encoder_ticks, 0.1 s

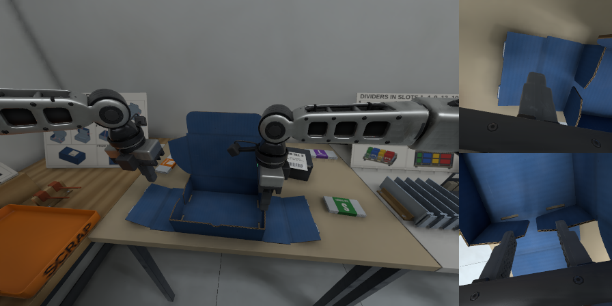R joints 103 28 -101 105 100 -83 -12, 410 -74 78, 1 0 -100, 100 -6 1, 51. L joints 121 55 -119 111 99 -74 47, 444 240 105, 16 -3 -99, -8 -100 2, 0. Torso joints 269. Base. Camera 128 4 402, 83 4 -55, 5 -100 0
3221,2366,897,3238,3182,1109,1915,51,3423,2672,692,3312,3174,1209,2586,0,269,0,0,2048

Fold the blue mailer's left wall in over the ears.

3215,2365,892,3243,3177,1115,1922,52,3393,2704,668,3233,3202,1183,2475,0,268,0,0,2048
